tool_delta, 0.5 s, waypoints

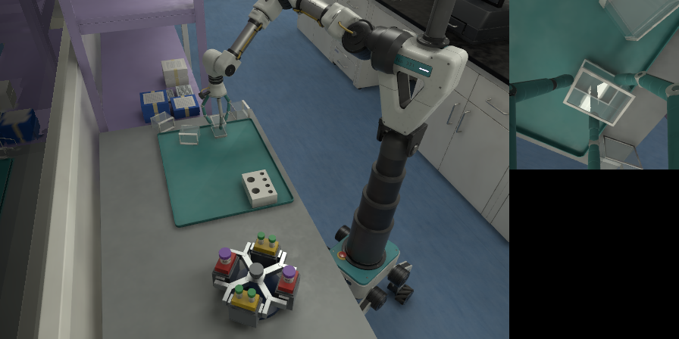R -150 988 1422, 0 100 0, -29 0 96, 62, tips 0 -38 199, 33 18 200, -32 18 200. Base. Camera 1054, 1 66 75, 100 -1 0

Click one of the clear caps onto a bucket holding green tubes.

R500492479500500499480t500529492i463480487m536479487 B500500500
